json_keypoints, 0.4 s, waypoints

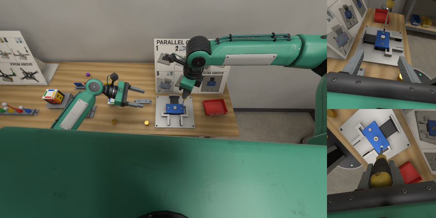R 448 -77 201, 0 1 -100, 93 -37 -1, 33. L 444 134 133, 6 -90 -43, -100 -6 0, 74. Base. Head 4 63. Camera 118 5 677, 45 3 -89, 6 -100 0
{"right": {"points": [448.7, -78.1, 320.6, 423.8, -67.5, 200.7, 472.7, -86.9, 200.4]}, "left": {"points": [437.5, 242.2, 184.5, 397.4, 131.2, 132.6, 491.1, 137.1, 132.7]}, "base": [0.0, 0.0, 0.000], "head": [0.062, 1.100]}

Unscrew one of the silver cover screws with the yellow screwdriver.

{"right": {"points": [448.3, -77.5, 323.2, 445.0, -67.1, 203.3, 451.5, -86.2, 203.1]}, "left": {"points": [437.3, 242.4, 184.5, 397.3, 131.4, 132.6, 491.0, 137.3, 132.7]}, "base": [0.1, -0.2, 0.000], "head": [0.060, 1.098]}
